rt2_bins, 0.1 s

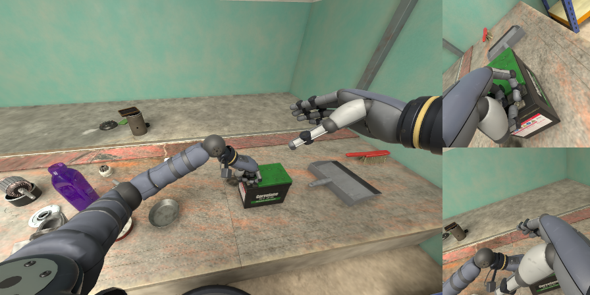R 423 -24 799, 9 82 -57, 99 -2 13, 96, tips 15 -12 123, 21 106 124, 4 106 125, -13 107 122, -28 104 102. L 537 54 469, 5 -11 -99, -46 88 -12, 0, tips 12 -39 105, 26 -54 106, 6 -44 70, -9 -40 64, -21 -41 57. Camera 132 28 939, 75 26 -61, 32 -95 0

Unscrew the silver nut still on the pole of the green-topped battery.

0 128 128 128 128 128 128 0 128 128 128 128 128 128 128 128 128 128 128 128 128 128 128 128 128 128 128 128 128 254 128 128 128 128 128 128 128 128 128 128 128 128 128 128 128
